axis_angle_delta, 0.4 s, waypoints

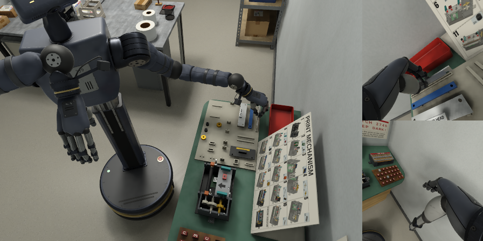R 434 74 476, 0 0 -100, 100 0 0, 96, tips 15 -12 123, 21 106 124, 4 106 125, -13 107 122, -28 104 102. L 174 737 61, 6 11 -99, -45 -88 -13, 0, tips 15 -41 124, 25 -53 126, 6 -54 125, -9 -40 59, -21 -39 53. Base. Camera 861 269 1020, -61 7 -79, 22 97 -8

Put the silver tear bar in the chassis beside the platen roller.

right position: 0.0 -0.1 0.0; thumb: 0.0 0.0 0.0
left position: 4.5 -6.1 3.9; rotation: -0.54 0.83 -0.15 0.1; thumb: 0.3 -2.0 -0.8; index: -0.3 1.1 -0.4; middle: -0.1 0.9 -0.4; ring: -0.1 -0.1 -0.2; little: 0.0 -0.1 -0.2
base: 0.0 0.0 0.0
